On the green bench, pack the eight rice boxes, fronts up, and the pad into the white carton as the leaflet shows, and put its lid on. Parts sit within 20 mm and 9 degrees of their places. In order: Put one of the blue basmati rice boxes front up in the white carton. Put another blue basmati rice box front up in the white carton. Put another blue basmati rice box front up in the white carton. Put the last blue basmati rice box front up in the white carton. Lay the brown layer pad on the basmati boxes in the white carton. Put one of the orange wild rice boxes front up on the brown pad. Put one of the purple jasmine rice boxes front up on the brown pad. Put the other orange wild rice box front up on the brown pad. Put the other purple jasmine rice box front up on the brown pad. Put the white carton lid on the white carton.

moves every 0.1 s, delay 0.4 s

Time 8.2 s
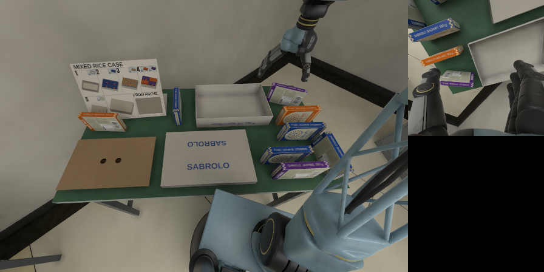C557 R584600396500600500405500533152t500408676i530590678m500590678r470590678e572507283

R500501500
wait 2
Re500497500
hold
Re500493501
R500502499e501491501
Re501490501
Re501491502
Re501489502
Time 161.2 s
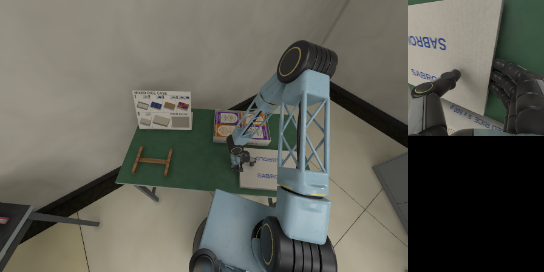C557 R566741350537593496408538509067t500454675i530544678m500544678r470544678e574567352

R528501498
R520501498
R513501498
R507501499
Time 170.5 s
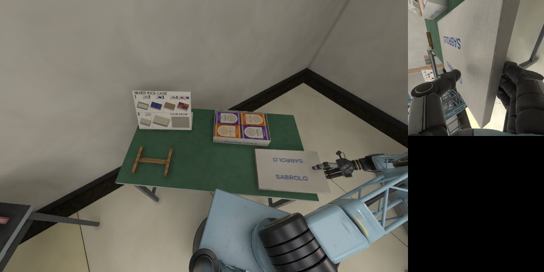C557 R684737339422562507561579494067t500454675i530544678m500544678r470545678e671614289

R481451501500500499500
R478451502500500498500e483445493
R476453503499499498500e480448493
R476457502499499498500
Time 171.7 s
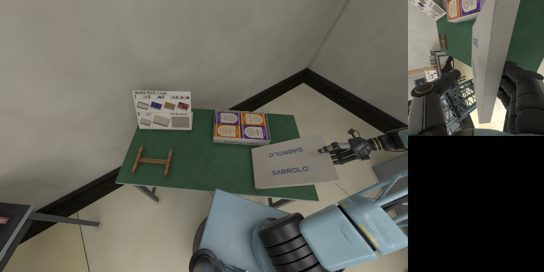C557 R661684341426567507566574494067t500454675i530544678m500544678r470545678e654557283

hold
Ri500491500m500490500r500491500
Ri500495502m500495502r500495502
Ri500495502m500495502r500495502
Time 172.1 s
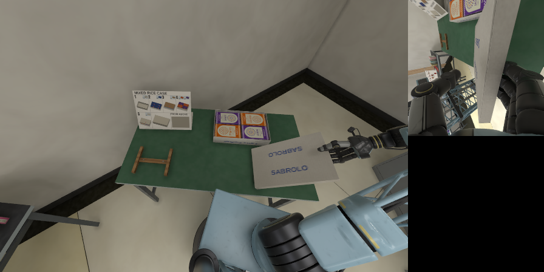C557 R659681341426567507567574494067t500454675i530544678m500544678r470545678e651553282

Ri500495502m500495502r500495502
Ri500493501m500492501r500493501
Ri500492500m500491500r500492500
Ri500491500m500491500r500491500
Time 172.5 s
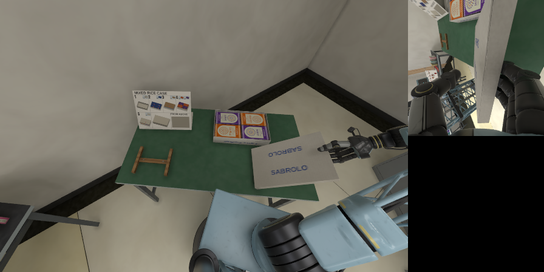C557 R659681341426567507566575494062t500454675i530539679m500539679r470540679e651553283

Ri500491499m500490499r500491499
Ri500491499m500491499r500491499
Ri500491499m500490499r500491499
Ri500491499m500491498r500492499
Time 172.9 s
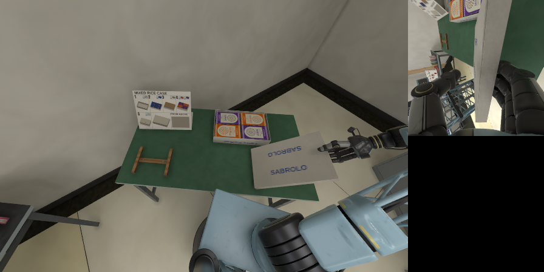C557 R659681341426567507566575494056t500454675i530533680m500533681r470534680e651553283

Ri500491499m500491498r500492499
Ri500492499m500493499r500492499
Ri500495499
hold
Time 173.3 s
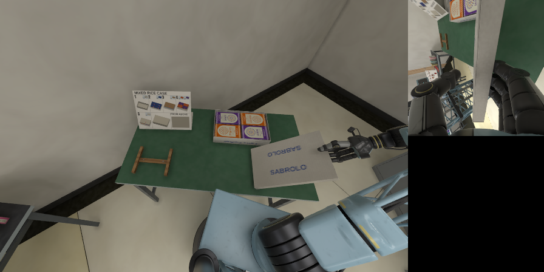C557 R659681341426567507566575494045t500454675i530523679m500522680r470523679e651553283

hold
Rt500513501
Rt500517499
Rt500518498
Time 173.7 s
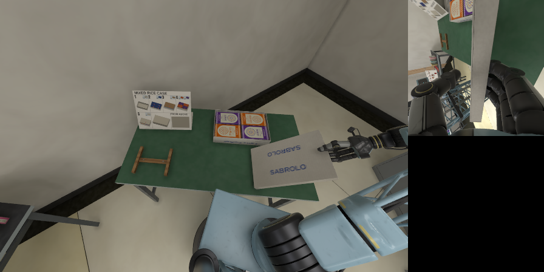C557 R659681341426567507566575494036t500454675i530513678m500513678r470513678e651553283

Rt500518497
Rt500517497
Rt500516497
Rt500515497
Rt500514497m500499499r500499500
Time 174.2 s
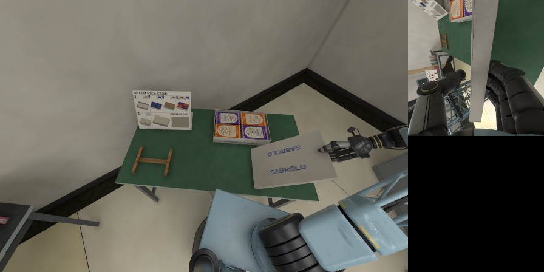C557 R659681341426567507566575494025t500465676i530513678m500513678r470513678e651553283

Rt500514497i500497499m500497498r500497499
Rt500514497i500494499m500494497r500494499
Rt500515496i500491498m500491497r500491498
Rm500489497r500489497
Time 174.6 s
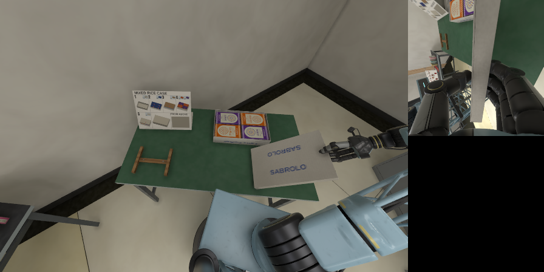C557 R659681341426567507566575494010t500481673i530514678m500514679r470514678e651553283

R499501500i500489496m500490497r500488495
R497498500
R494493501
R490487501
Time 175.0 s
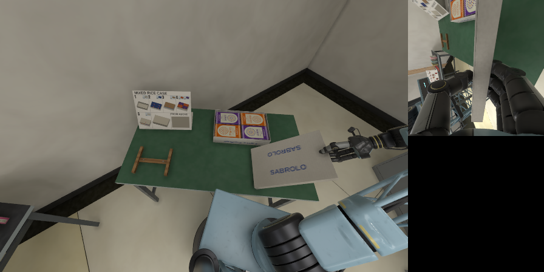C557 R659681341425566507566575494008t500484675i530516679m500515678r470516679e651554282

R486481501
R480473502
R474466503
R468461503
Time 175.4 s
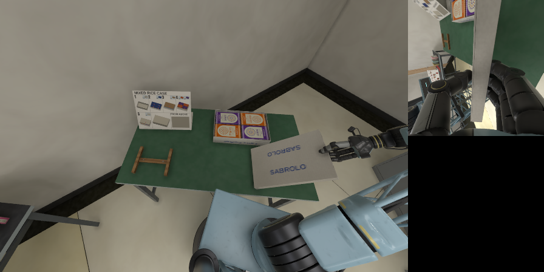C557 R658680341425565507565576494007t500483676i530513678m500513678r470513678e650553282

R464459503i500504502m500504502r500505503
R461460504i500507503m500507504r500507504
R458462507i500509503m500508504r500509504
R458463513t500511496m500505502r500506502
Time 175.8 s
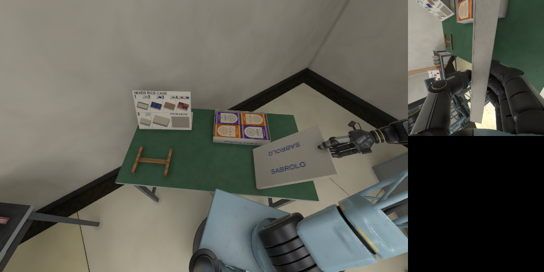C557 R650668342425566507566575494002t500484676i530510677m500510677r470510676e642542280

R460463519t500511496i500499500m500500499r500500499
R463466527t500511496i500492497m500494497r500494497e474483499
R465471534e480489503
R466477541e485495510
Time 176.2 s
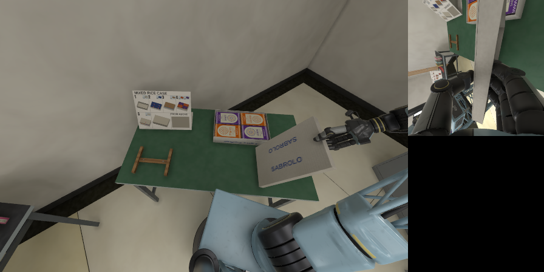C557 R636653344426567507567574494003t500489674i530516679m500516680r470515680e627527277

R467482545t500510496
R468486548i500493498
R469490549
R470494549
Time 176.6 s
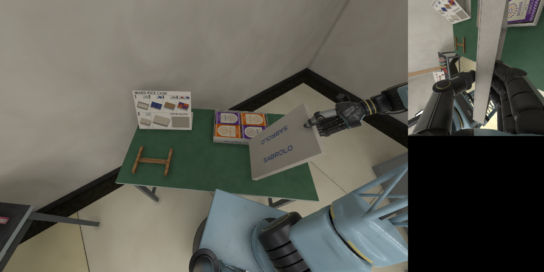C557 R617636355426567507567574494003t500493674i530519680m500519680r470519680e615520277

R469496550
R469499550
R469503551
R469507550
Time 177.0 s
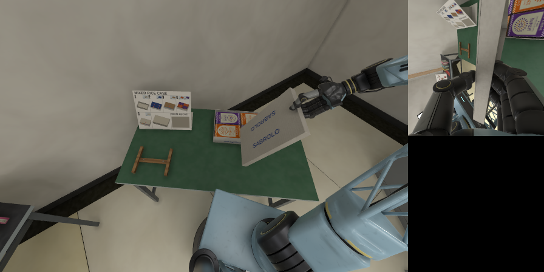C557 R603630375426567506567574494003t500493674i530519680m500519680r470519680e611521285

R469510549
R469513546
R470515543
R473516537
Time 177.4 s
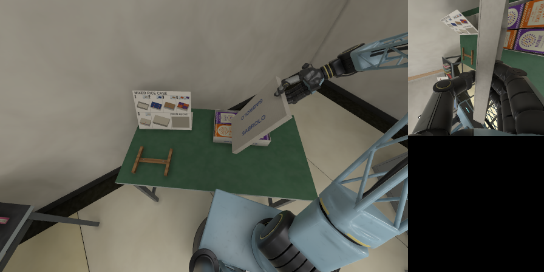C557 R590628396426567506567574494003t500493674i530519680m500519680r470519680e610526297

R476516530e497516522
R480514522e498513516
R485512515e497509511
R492508508e498504505
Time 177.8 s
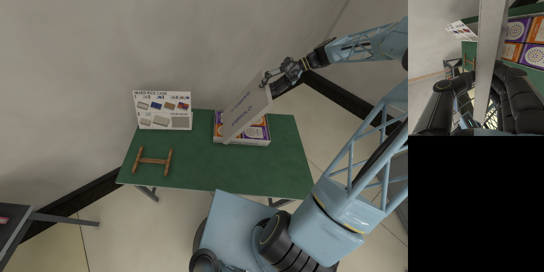C557 R577633416426567506567574494003t500493674i530519680m500519680r470519680e608535312

Re500500501
hold
hold
R505505499
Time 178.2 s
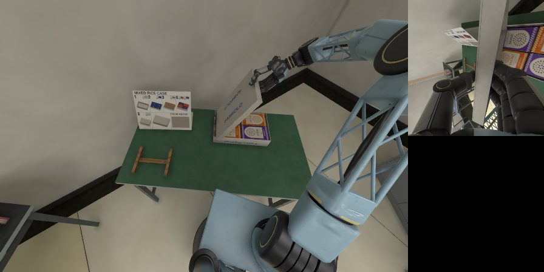C557 R568637426426567506566575494002t500493674i530519680m500519680r470518679e606541320

R511508499
R518511498
R522513498
R525515498
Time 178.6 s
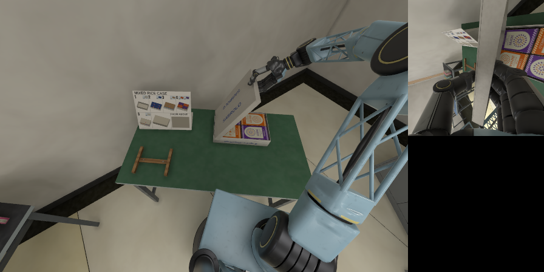C557 R567639428426567507566575494002t500493674i530519680m500518680r470518679e606541321

R528517498
R531520497
R534523497
R536528496
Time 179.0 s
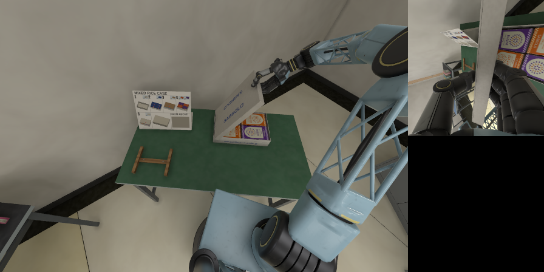C557 R573642427425566507566575494002t500493674i530519680m500518679r470517679e610544321

R536530497500500498500
R533531497r500496499
R528529498i500493498m500495499
R517519498
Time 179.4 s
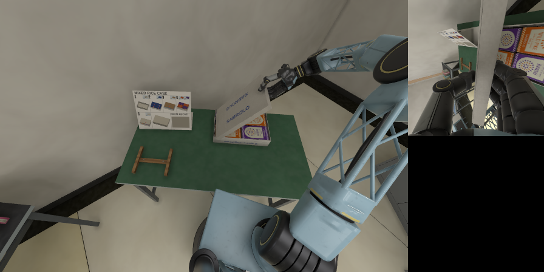C557 R586649426425565507565576494003t500492675i530519680m500518679r470517679e616550323

hold
hold
hold
R507510500500500496500t500510496i500494499m500495499r500496499
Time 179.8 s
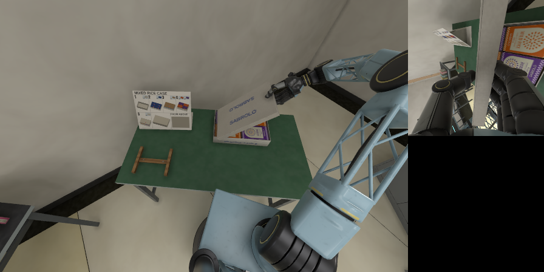C557 R600662425424565507565576494006t500489676i530519680m500519679r470518679e624559325

R514518499t500504499i500498500m500498500r500499500
R519526499t500500499i500499500m500499500r500499500
R521531499t500500499i500499500m500500499r500500499
R521534498500500499500t500501499i500500499m500500499r500500499
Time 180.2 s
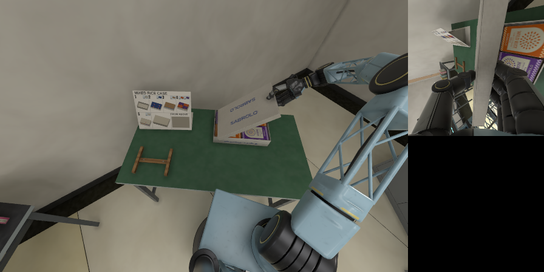C557 R602663424424565507565576494007t500489676i530520680m500519680r470518679e625560325

R520536498t500502499i500500499m500500499r500501499
R518539498t500500499i500501499m500502500r500502500
R516540499501500500500t500494499i500503498m500504499r500505499
R514540499t500489499i500505497m500505498r500507499
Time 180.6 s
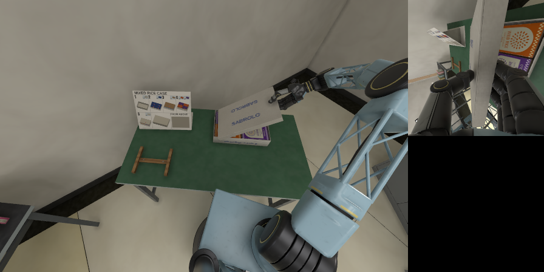C557 R608671424425566507566575494012t500486677i530522681m500521681r470520680e628567327

R512541499500501500500t500485499i500507497m500507497r500510498
R510540499t500483499i500510497m500509498r500510499
R508541499500500500500t500488500i500509500m500509500r500509500
R506541499500500501500t500490501i500509501m500509501r500509501
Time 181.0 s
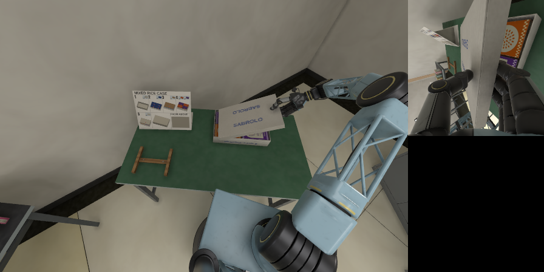C557 R617688423424565507565576494020t500482676i530526680m500525680r470524679e634580330

R503541499t500491500i500509501m500510500r500510500e508532502
R501540500t500490500i500510500m500513499r500511500e505528501
R499538500t500489500i500511500m500514499r500512500
R496537501t500488500i500512500m500512500r500512500
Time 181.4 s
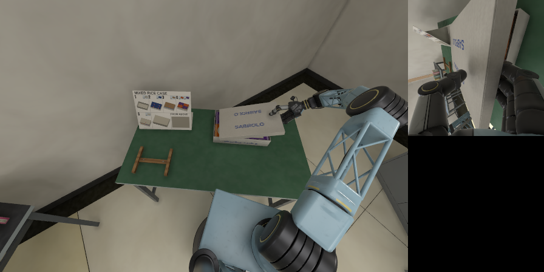C557 R622705423424564507564577494045t500465675i530535677m500534678r470535678e637594332

R495535500t500488500i500514500m500510500r500512500
R499526499t500489500i500512500r500509500
R503515499i500505500m500503500
R510506499t500496500i500499500m500500501
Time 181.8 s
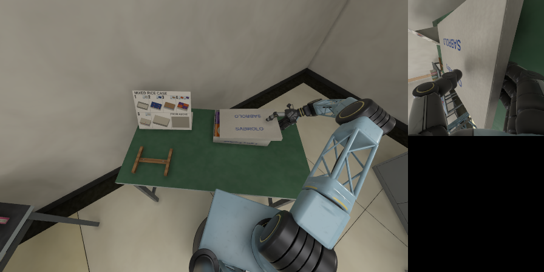C557 R622722423423563507563577494069t500455676i530547678m500548678r470547678e639608335

R516502498i500496500m500499500r500499500
R521497499m500499500
R522493499r500498500
R518488499r500498500
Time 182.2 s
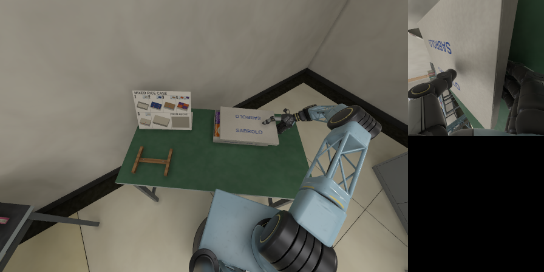C557 R622732422423563507563577494091t500443676i530560678m500557678r470559678e638617336

R512484499
R506482499
R502484500
R500491500
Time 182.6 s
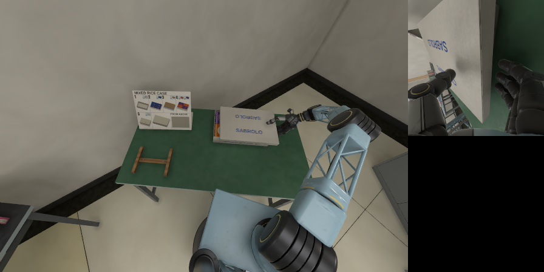C557 R630731422423564507563577494091t500442676i530557678m500556678r470558678e640620335

hold
hold
hold
R495498496501500502500
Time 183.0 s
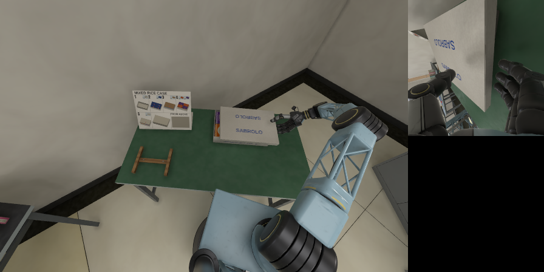C557 R633724421423564507563577494091t500442676i530557678m500556678r470557678e641615333

R490495493501500503500
R488496495
R486499499500500501500
R484501501
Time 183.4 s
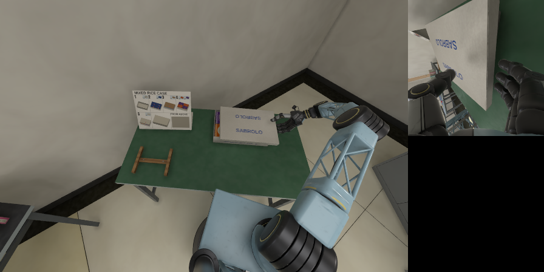C557 R633723421423563507563577494091t500442676i530557678m500556678r470557678e641614333

R484501501
R484500501
R485501501
R487501501
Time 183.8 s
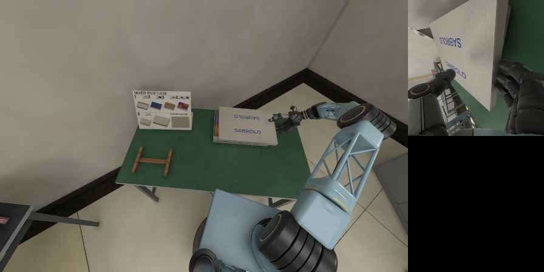C557 R628721420421561508561579495091t500442676i530557678m500556678r470557678e642611332

R490501501
R493500501
R495501501
R497501500
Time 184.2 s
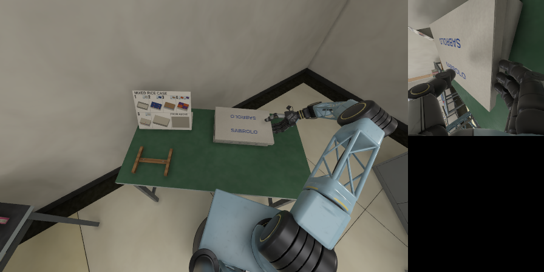C557 R622722420421561508561579495091t500442676i530557678m500556678r470557678e640607333

R498501500
R498501500
R498501500
hold
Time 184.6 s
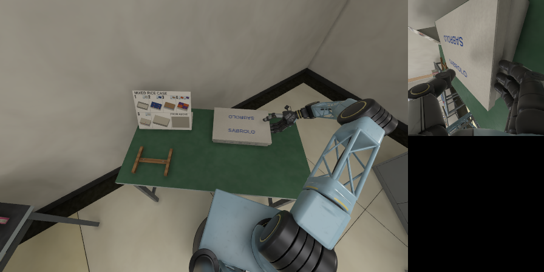C557 R618721421421561508561579495092t500442676i530557678m500557678r470557678e640606333

Rr500499500
hold
R497501500
R495501500m500499501
R493501500r500498500
R492502501i500498501
R500501500
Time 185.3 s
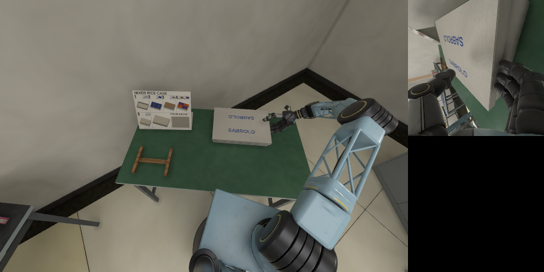C557 R618721421422562508561579495092t500442676i530557678m500557678r470557678e639606333

R501502500500500501500i500496501m500497500r500496500
Rm500496500
Ri500497500r500498500
R498501500
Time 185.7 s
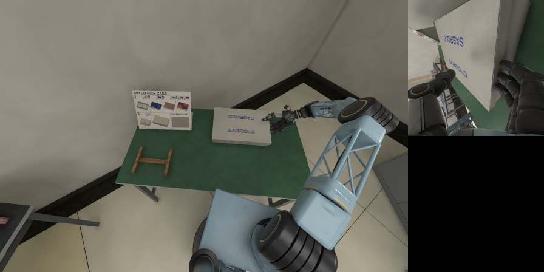C557 R617721421422562508562578495094t500442676i530559678m500559678r470559678e639605334

hold
R502501499
R510502495
R517503487500500501500r500499500
R519502473i500501500m500501500r500501500
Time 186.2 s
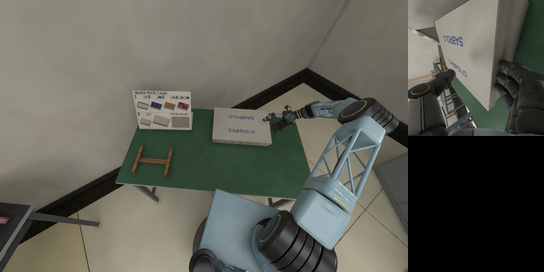C557 R618721421422562508562578494092t500442676i530557678m500557678r470556678e639605333

R515501461
R506500452
R499501449
R495501448
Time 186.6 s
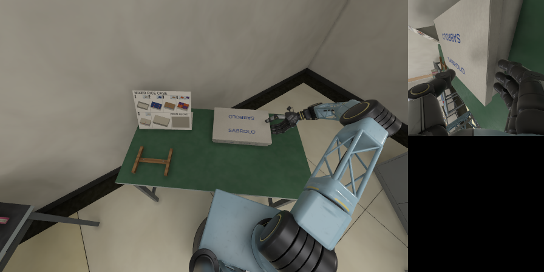C557 R622722418422562508561579494090t500442676i530555678m500555678r470555678e641606332

R494501448
R494501448
R492502449
R487503452
